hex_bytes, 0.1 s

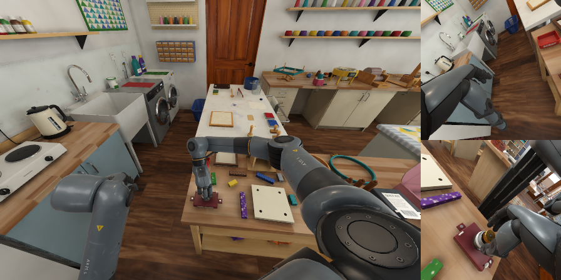R -20 598 364, 0 100 -1, 22 -1 -98, 43, tips 17 17 124, 26 76 125, 6 76 125, -13 41 66. L -295 466 263, 0 100 0, 38 0 -92, 96, tips 17 13 122, 29 -106 123, 6 -107 125, -18 -107 121. Base. Camera 690, 0 63 78, 100 0 0

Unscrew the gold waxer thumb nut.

80280780180A800AE58C6800800800800800800800800800800800800800800800800800800000800800800800800800800800800800800800800800800
